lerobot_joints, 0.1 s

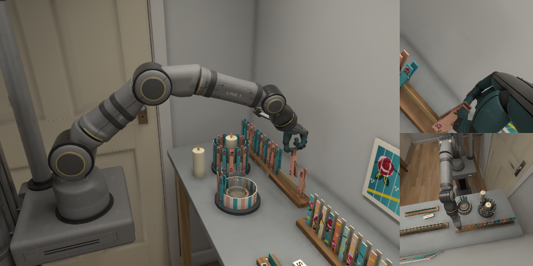R joints 6 44 0 65 11 35 -18, 673 -35 165, 0 0 -100, 100 8 0, 1, tips 14 29 90, 15 48 91, 6 38 53. Torso joints 586. Base. Camera 155 -752 634, 27 86 -43, 95 -31 -2
{"j1.pos": 6.3, "j2.pos": 44.2, "j3.pos": -0.1, "j4.pos": 64.7, "j5.pos": 11.2, "j6.pos": 35.0, "j7.pos": -17.8, "grip.pos": 1, "thumb_x.pos": 14.5, "thumb_y.pos": 29.2, "thumb_z.pos": 90.0, "index_x.pos": 15.5, "index_y.pos": 48.0, "index_z.pos": 91.4, "middle_x.pos": 5.6, "middle_y.pos": 37.7, "middle_z.pos": 53.1, "t1.pos": 586.2, "forward.pos": 0.0, "left.pos": 0.0, "turn_left.pos": 0.0}

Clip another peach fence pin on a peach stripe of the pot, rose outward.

{"j1.pos": 18.9, "j2.pos": 32.5, "j3.pos": 10.5, "j4.pos": 81.2, "j5.pos": 17.2, "j6.pos": 34.4, "j7.pos": -37.6, "grip.pos": 0, "thumb_x.pos": 16.3, "thumb_y.pos": 42.4, "thumb_z.pos": 82.7, "index_x.pos": 18.1, "index_y.pos": 35.4, "index_z.pos": 83.2, "middle_x.pos": 5.6, "middle_y.pos": 37.7, "middle_z.pos": 53.0, "t1.pos": 586.3, "forward.pos": -0.1, "left.pos": 0.1, "turn_left.pos": 0.0}
